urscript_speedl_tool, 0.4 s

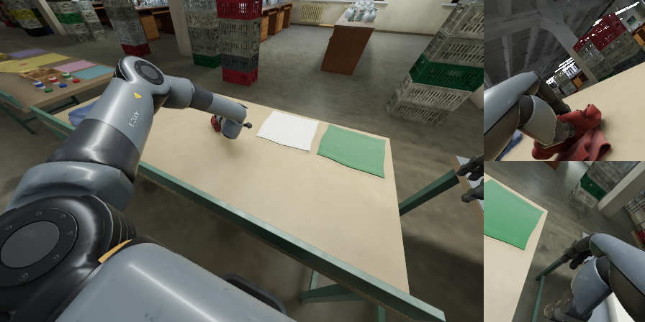R 528 314 210, 0 100 0, 69 0 72, 70, tips 17 4 123, 27 90 125, 6 90 124, -16 90 121. L -99 463 717, -24 76 61, 27 65 -71, 6, tips 16 -30 124, 24 -52 125, 6 -53 127, -13 -49 122. Base. Head 24 48. Camera 1314, 0 74 67, 100 0 0

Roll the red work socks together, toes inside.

speedl(in_tool([0.000, 0.000, 0.000, 0.00, 0.00, 0.00]), a=5) # right
rq_move(69) # right
set_thumb([0.000, 0.000, 0.000]) # right
set_index([0.000, 0.000, 0.000]) # right
set_middle([0.000, 0.000, 0.000]) # right
set_ring([0.000, 0.000, 0.000]) # right
speedl(in_tool([0.001, 0.014, -0.009, -0.16, 0.00, 0.00]), a=5) # left
rq_move(255) # left
set_thumb([-0.010, 0.086, 0.038]) # left
set_index([0.008, -0.083, 0.030]) # left
set_middle([0.000, -0.067, 0.017]) # left
set_ring([-0.003, -0.043, 0.002]) # left
set_base([0.000, 0.000, 0.000])
set_head([0.00, 0.00])
